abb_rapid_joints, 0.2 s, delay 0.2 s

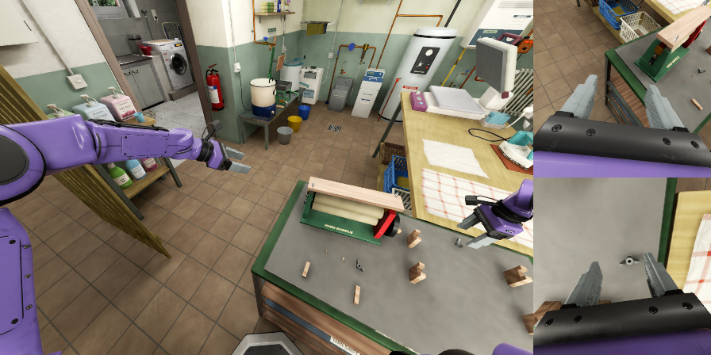R joints 113 87 56 58 70 99 -128, 392 -710 942, 2 7 -100, 93 -38 -1, 62. L joints 136 12 18 84 61 -51 90, 624 49 1109, 25 -78 -57, -95 -30 0, 70. Torso joints 781. Base. Camera 132 -6 1501, 72 -4 -69, -6 -100 0
T_ROB_R: MoveAbsJ [113.0,86.9,56.3,58.3,70.2,99.0,-128.3], vmax, fine, tool0;
T_ROB_R: g_MoveTo 62.0;
T_ROB_L: MoveAbsJ [136.5,11.9,17.7,84.1,60.8,-51.3,90.4], vmax, fine, tool0;
T_ROB_L: g_MoveTo 70.2;
Set_torso [780.8];
Set_base [0.0,0.0,0.0];

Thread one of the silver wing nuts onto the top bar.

T_ROB_R: MoveAbsJ [107.8,82.9,53.5,52.3,76.7,91.2,-128.0], vmax, fine, tool0;
T_ROB_L: MoveAbsJ [136.4,11.9,17.7,84.1,60.8,-51.3,90.5], vmax, fine, tool0;
